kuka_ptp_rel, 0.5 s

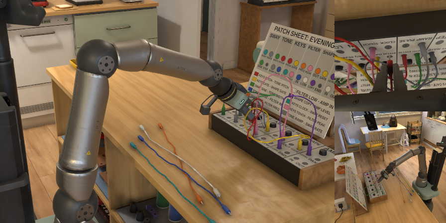R joints -8 8 -3 104 -9 25 13, 631 40 115, 70 -1 -72, 2 100 1, 10. Torso joints 270. Base. Camera -234 -982 677, 45 80 -39, 87 -49 0

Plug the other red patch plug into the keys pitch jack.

PTP_REL {A1 0.86, A2 6.07, A3 0.22, A4 -6.14, A5 0.98, A6 -0.28, A7 -1.20}
GRIP(0.0)
